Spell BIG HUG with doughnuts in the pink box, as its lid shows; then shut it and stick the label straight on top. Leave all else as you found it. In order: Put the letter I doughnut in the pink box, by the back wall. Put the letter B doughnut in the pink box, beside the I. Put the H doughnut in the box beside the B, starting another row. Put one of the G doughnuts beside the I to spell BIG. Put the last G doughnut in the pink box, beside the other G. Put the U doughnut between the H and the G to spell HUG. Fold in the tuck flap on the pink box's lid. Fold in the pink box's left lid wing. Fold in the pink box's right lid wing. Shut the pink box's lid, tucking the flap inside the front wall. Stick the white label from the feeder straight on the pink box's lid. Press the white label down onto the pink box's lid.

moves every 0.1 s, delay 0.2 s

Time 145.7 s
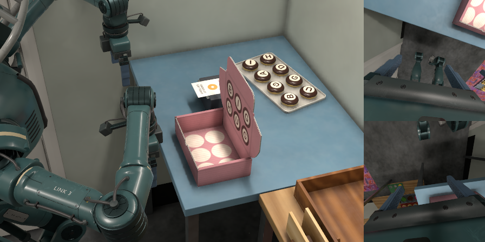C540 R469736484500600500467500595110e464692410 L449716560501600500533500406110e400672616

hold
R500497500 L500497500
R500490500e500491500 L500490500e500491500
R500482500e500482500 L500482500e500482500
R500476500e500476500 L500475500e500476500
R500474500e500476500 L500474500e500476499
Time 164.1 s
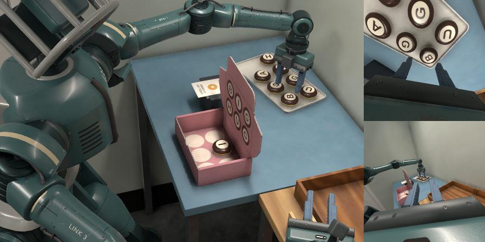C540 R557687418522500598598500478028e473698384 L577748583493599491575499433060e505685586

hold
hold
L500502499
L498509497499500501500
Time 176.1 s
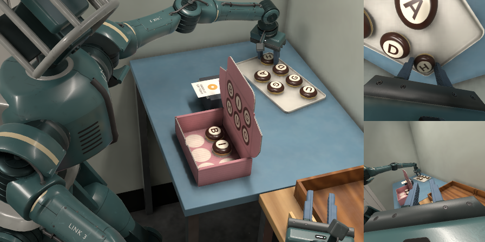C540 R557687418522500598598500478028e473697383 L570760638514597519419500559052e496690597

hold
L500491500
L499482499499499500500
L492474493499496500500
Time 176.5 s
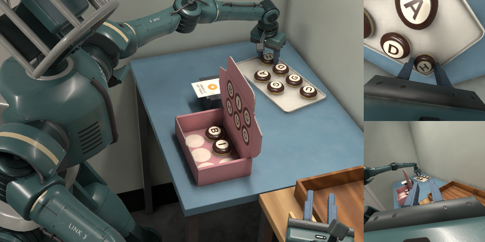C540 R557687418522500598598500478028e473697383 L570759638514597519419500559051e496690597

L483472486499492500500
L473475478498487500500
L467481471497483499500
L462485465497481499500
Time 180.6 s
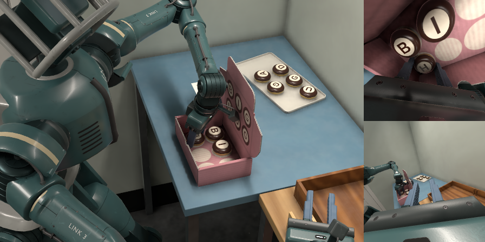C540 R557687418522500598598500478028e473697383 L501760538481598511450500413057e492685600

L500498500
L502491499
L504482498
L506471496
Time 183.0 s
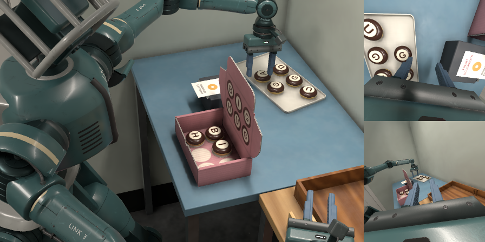C540 R557687418522500598598500478028e473697383 L557744594497597477403492479060e482682608

L525513511497510494500
L515508506499506496500
L506504502
L502501500
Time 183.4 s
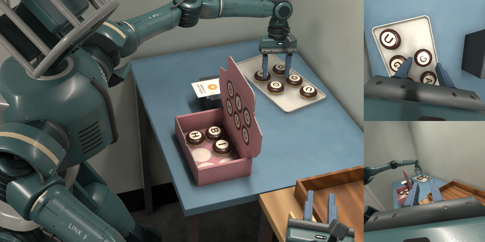C540 R557687418522500598598500478028e473697383 L570749599500596472400499496060e497685596

L500501500500500500500
hold
hold
L499506498
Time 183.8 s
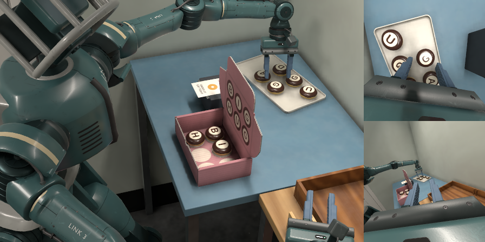C540 R557687418522500598598500478028e473697383 L570750599501596472400500498060e498686594

L498513497500499500497e498500502
L497517496
L498517496
L499516496
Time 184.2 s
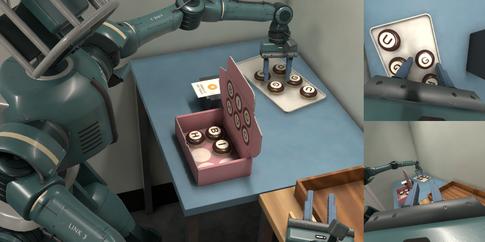C540 R557687418522500598598500478028e473697383 L570753598501596472400500497057e498687594

L500513496
L501507498
L500503499
hold
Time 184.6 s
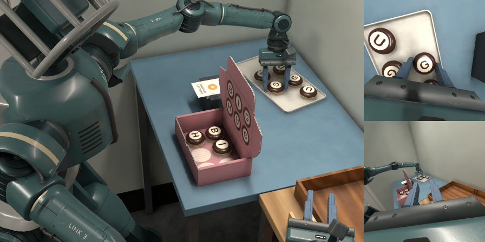C540 R557687418522500598598500478028e473697383 L570759596501596472400500497057e498689594

L500500500501500500497
L500500501501500500496
L500499500500500500500
hold
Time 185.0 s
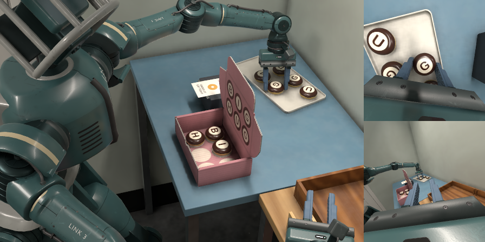C540 R557687418522500598598500478028e473697383 L570760596501596473400500497055e498689594

L500500500
L500500500500500500497
L500500500500500500496
hold
hold
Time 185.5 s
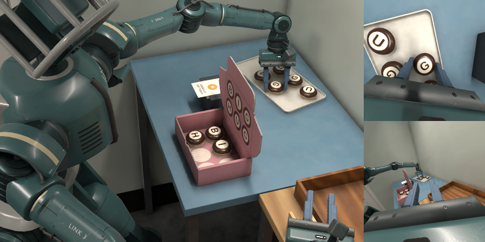C540 R557687418522500598598500478028e473697383 L570760596501596472400500497052e498689594

hold
L500491500
L498481500
L489469497501496502500
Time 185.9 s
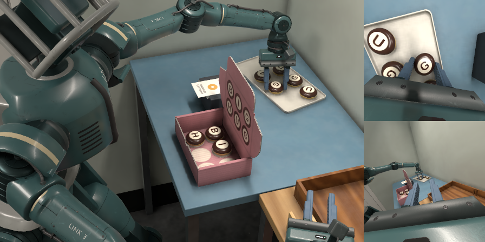C540 R557687418522500598598500478028e473697383 L570759596501596472400500497050e498689594

L477464493502492504500
L464465490504488505500
L455472488504486506500
L447477487505484507500
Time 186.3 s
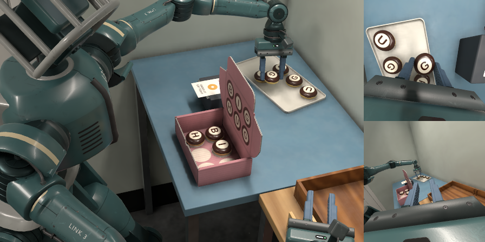C540 R557687418522500598598500478028e473697383 L563746595500597475401497489050e491683601

L442479486505482507500
L439480484505482506500
L437482482505482505500
L438485478504482505500
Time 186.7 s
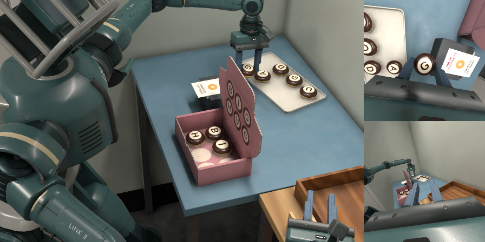C540 R557687418522500598598500478028e473697383 L541737590498598482407491465050e471682613

L439487473503482505500e460517506
L445491464503482504500
L453495454502482503500
L467501446501483502500
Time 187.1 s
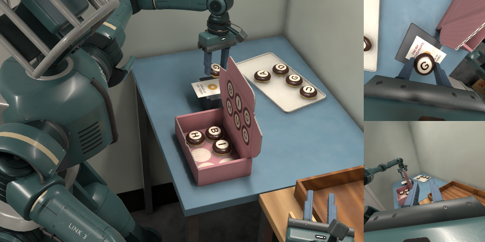C540 R557687418522500598598500478028e473697383 L515731580497599488419490442050e452688618

L482505438500484500500
L497509434500486498500
L508511434499489496500
L517513434499490494500
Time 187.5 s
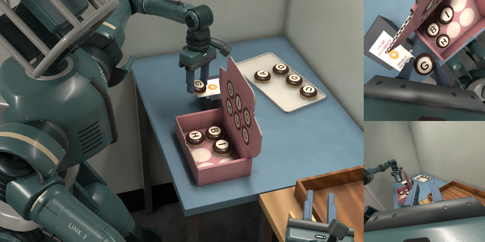C540 R557687418522500598598500478028e473697383 L503731557500599489436492424050e451688618

L523515435498491493500e570478470
L527517439498493491500e567482463
L529516447498494489500e556488462
L525514456498496490500
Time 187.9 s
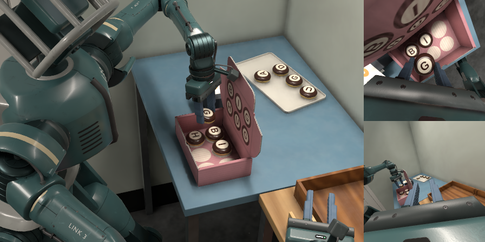C540 R557687418522500598598500478028e473697383 L510737531511599489446496416050e477680610

L520510469498497493500
L512507482498499496500
hold
L501501498
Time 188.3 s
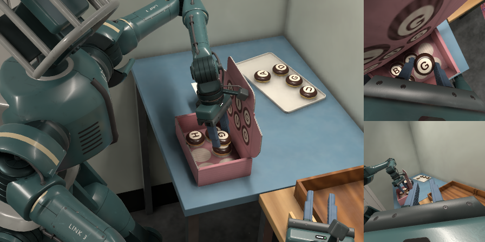C540 R557687417522500598598500478028e473697383 L520741515523596487451500413050e496677596

hold
hold
L501504500500501500500
L502510499500503500500
L504519497500505500500
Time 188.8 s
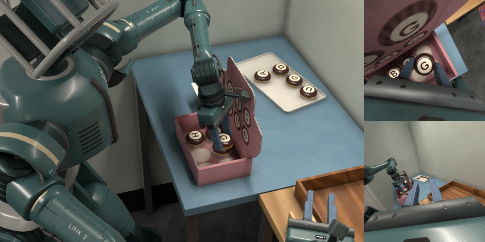C540 R557687418522500598598500478028e473697383 L520742514524596486451500413050e497677595

L505527496500505500500
L506529496
L506527497
L505522497
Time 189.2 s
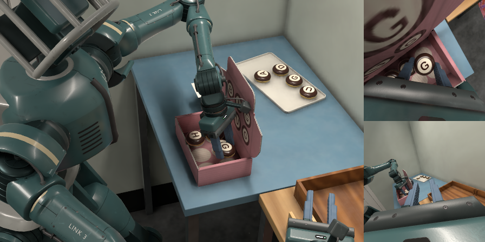C540 R557687418522500598598500478028e473697383 L522751513523596485446500416050e499680594

L504517498
L502510499e504502496
L501504499e503499497
Le501499498
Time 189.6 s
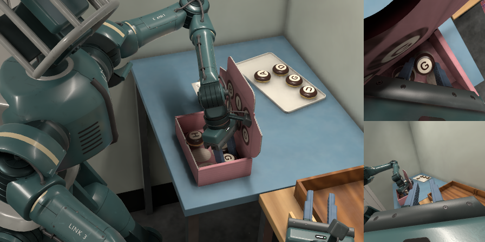C540 R557687418522500598598500478028e473697383 L524759512523596485446500416050e501684591

hold
L500500500500501500510
hold
hold
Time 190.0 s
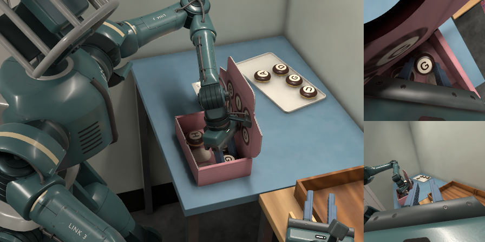C540 R557687418522500598598500478028e473697383 L524759511523596485446500416050e502684591

hold
hold
L499495501
L497486502
L494474504
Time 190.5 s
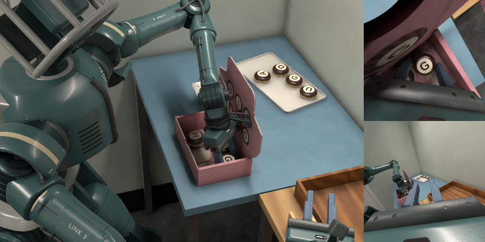C540 R557687418522500598598500478028e473697383 L524759511523596485445500416060e502684591

L492464505
L487460512500498501500
L482460522500497504500
L476467536499495507500
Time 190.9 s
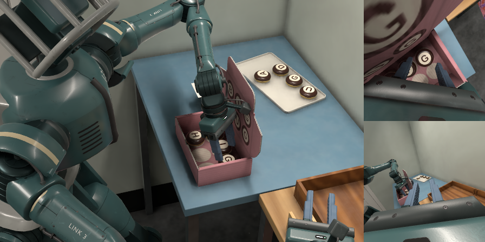C540 R557687418522500598598500478028e473697383 L521748513523596485445500416060e499680594

L473478549499493510500
L473486558499492510500
L476490562500493510500
L483493564501494508500
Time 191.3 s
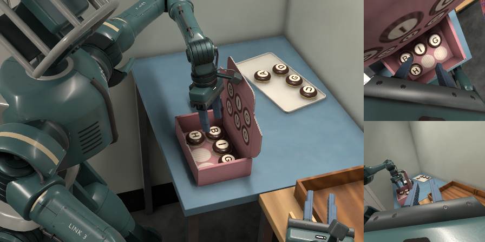C540 R557687418522500598598500478028e473697383 L512736530514598485453494412060e483679607

L491495566501494506500e438522514
L502497566501494504500e449521508
L512499566502495502500
L523502563503495500500
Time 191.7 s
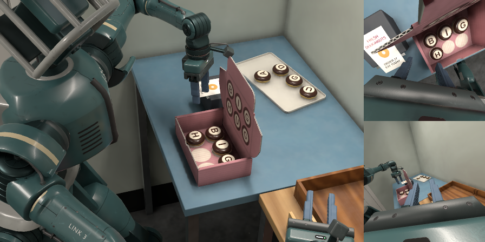C540 R557688417522500598598500478028e473697383 L506733556507599487461490408060e455687618

L532504560504495499500
L541507554505493499500
L549509546506491498500
L556512537506488498500
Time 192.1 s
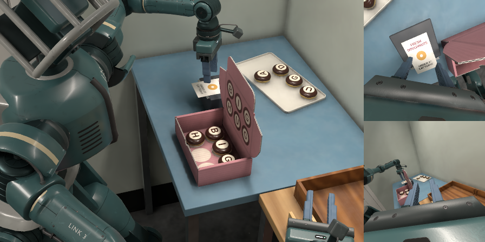C540 R557687418522500598598500478028e473697383 L517733581507599490468493405060e445690619

L560514530507486499500
L562516523506484498500
L565517519505484497500
L565517517503484495500
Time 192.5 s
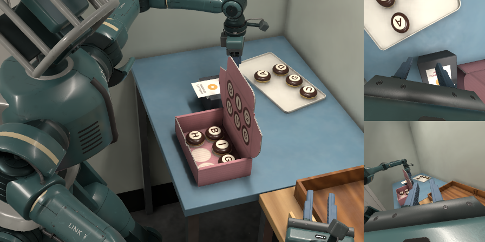C540 R557687418522500598598500478028e473697383 L540738595509600499485500401060e460685617

L565518517502484494500e551492473
L561517517501485493500e549494470
L558515516500486493500
L546513513500489493500
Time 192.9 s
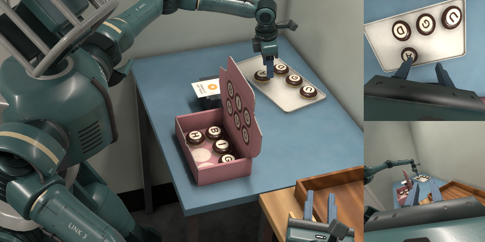C540 R557687418522500598598500478028e473697383 L566745601515599503508502400060e481681608

L533511509500492495500
L519507505501495497500
L509503502
hold
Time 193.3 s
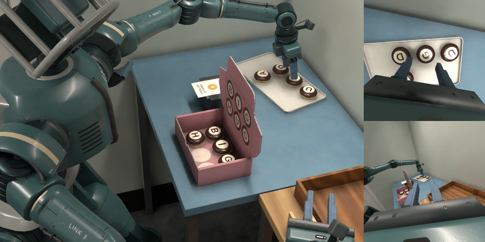C540 R557687418522500598598500478028e473697383 L583750606521598504522500402060e497683596

L500500501500500499500
hold
hold
L501501500
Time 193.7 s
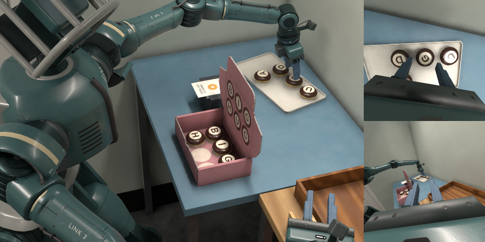C540 R557687418522500598598500478028e473697383 L584750606522597505523500403060e499684594

L502506499500501500500
L503513499500501500497
L504517499500501500500
L505518499500501500500
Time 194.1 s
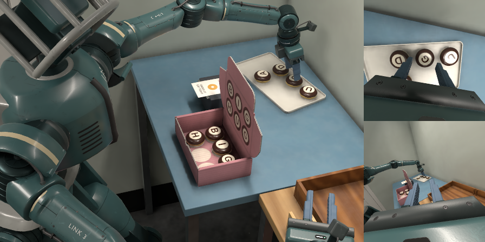C540 R557687418522500598598500478028e473697383 L585752606522597505522500403060e499684593

L504515500
L503513500
L501508501
L501504500
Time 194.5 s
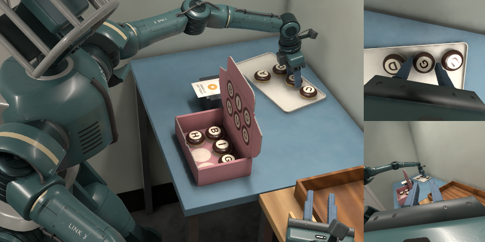C540 R557687418522500598598500478028e473697383 L586758606522597505522500402057e502688590

L500500500
L500500500500500500497
hold
hold
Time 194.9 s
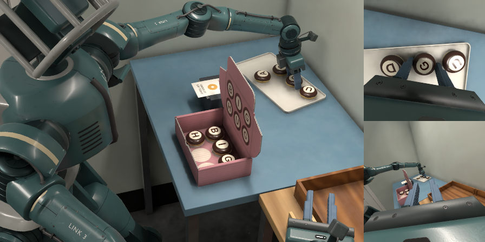C540 R557687418522500598598500478028e473697383 L587760606522597505521500402056e503690589

hold
hold
L500500500500500500497
L500500500500500500496
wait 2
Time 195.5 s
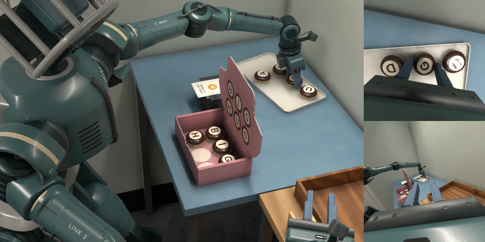C540 R557687418522500598598500478028e473697383 L587760606522597505522500402052e503690589

hold
L500491500
L498482499500501500500
L489473497501505501500
L476470494501511503500
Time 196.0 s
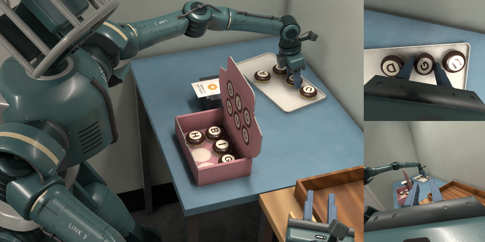C540 R557687418522500598598500478028e473697383 L587759606522597505521500402050e503689589

L461473490501518504500
L449480486501523505500e454488537
L441484484501526505500e449495535
L438486483501528506500e450502529
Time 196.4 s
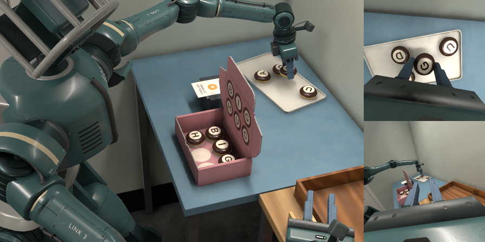C540 R557687418522500598598500478028e473697383 L578747603520598503507502400050e492682600

L438486482501528505500
L439485481500528505500
L440485479499528505500
L441486477498528505500
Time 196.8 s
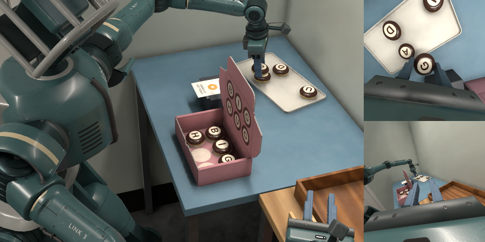C540 R557687418522500598598500478028e473697383 L553741597515599500469504405050e471682613

L441487474497528504500
L442489471497528503500e464515504
L445491466496528503500
L449493461495528503500
